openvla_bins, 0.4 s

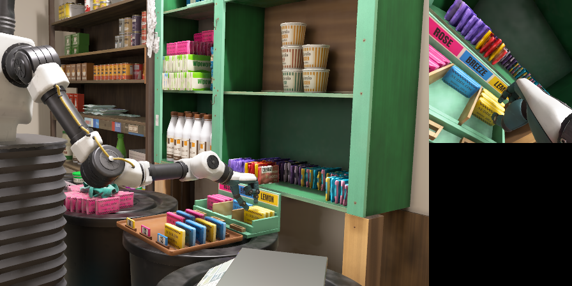R 117 194 1538, 37 90 23, 75 -44 49, 14, tips 15 27 124, 15 66 125, 6 45 64, -10 42 57, -22 41 52. Base. Camera 1087, 2 -99 -11

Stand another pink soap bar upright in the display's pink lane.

86 124 118 123 127 133 39 128 128 128 128 128 128 128 128 133 128 127 133 128 127 132 128 128 128
